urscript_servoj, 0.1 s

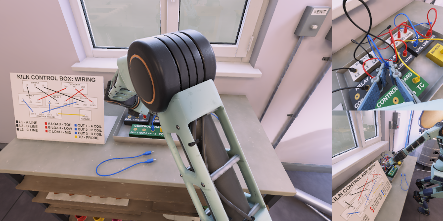R joints -41 35 -1 94 -55 49 105, 598 249 90, 59 -32 -74, -48 -88 1, 11. Torso joints 242. Base. Camera 5 142 589, 77 6 -63, 8 -100 0
servoj([-0.7179, 0.6118, -0.0247, 1.6399, -0.9563, 0.8504, 1.8369])
rq_move(235)
set_torso([0.242])
set_base([0.000, 0.000, 0.0000])

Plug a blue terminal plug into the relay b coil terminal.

servoj([-0.7186, 0.6134, -0.0255, 1.6403, -0.9572, 0.8493, 1.8384])
rq_move(255)
